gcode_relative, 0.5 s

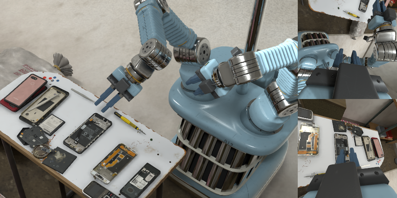R 636 -151 105, 67 -37 -64, 4 -85 53, 18. L 466 60 186, -8 -66 -75, 4 -75 66, 28. Camera 1353 566 1192, -55 -42 -73, -62 79 1

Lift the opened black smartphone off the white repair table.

T1 G91 G1 X8.2 Y-13.2 Z-22.1 A17.4 B5.2 C-1.2 S93.8
